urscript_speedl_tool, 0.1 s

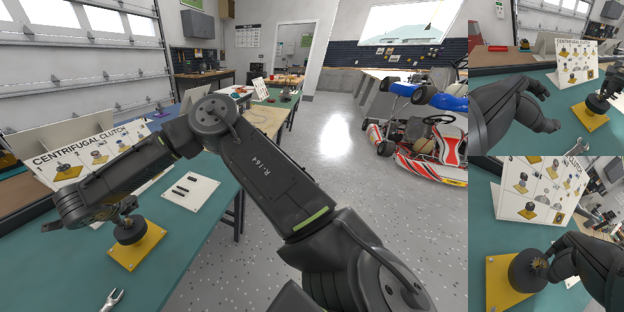R -321 413 286, 1 100 0, -29 0 96, 7, tips 13 25 104, 13 53 105, 6 38 52, -9 36 47, -18 35 43. L -423 337 44, 41 67 62, 83 0 -55, 46, tips 13 -10 105, 20 -68 105, 5 -69 106, -8 -33 55, -18 -33 50. Base. Camera 539, 0 54 84, 100 0 0

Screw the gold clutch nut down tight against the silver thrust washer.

speedl(in_tool([0.003, 0.000, -0.017, 0.00, -0.01, -1.42]), a=5) # right
rq_move(229) # right
set_thumb([0.000, 0.000, 0.000]) # right
set_index([-0.002, 0.014, 0.002]) # right
set_middle([0.000, 0.000, 0.000]) # right
set_ring([0.000, 0.000, 0.000]) # right
set_little([0.000, 0.000, 0.000]) # right
speedl(in_tool([0.000, 0.000, 0.000, 0.00, 0.00, 0.00]), a=5) # left
rq_move(110) # left
set_thumb([0.000, 0.000, 0.000]) # left
set_index([0.000, 0.000, 0.000]) # left
set_middle([0.000, 0.000, 0.000]) # left
set_ring([0.000, 0.000, 0.000]) # left
set_little([0.000, 0.000, 0.000]) # left
set_base([0.000, 0.000, 0.00])
